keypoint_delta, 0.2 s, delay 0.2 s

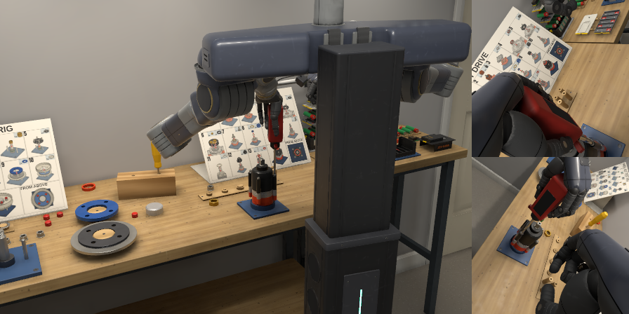R 256 438 1587, 1 100 -1, -94 0 -34, 7, tips 18 31 106, 18 63 108, 6 44 74, -10 40 66, -21 39 59. L 104 476 1483, 2 100 4, -21 4 -98, 34, tips 22 -20 124, 21 -71 126, 4 -68 125, -12 -63 121, -28 -66 109. Base. Camera 743, -1 36 93, 100 2 0

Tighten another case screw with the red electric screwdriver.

R500499498496501499505501502t500499501i500500500m500499499r500500500l500500500 L501491498505500515490501487t499454480i499526492m501512495r500505498l500500500 B500500500
